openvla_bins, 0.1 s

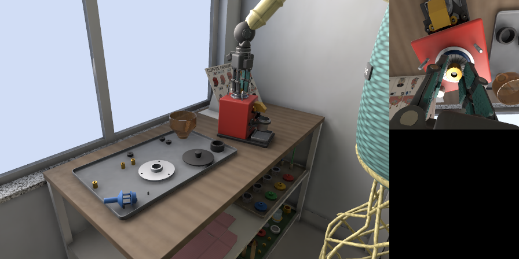R 205 -189 1164, 0 91 41, -89 19 -42, 31. Base. Camera 1327, 1 -91 -42

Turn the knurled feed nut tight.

128 128 128 128 90 111 70 128 128 128
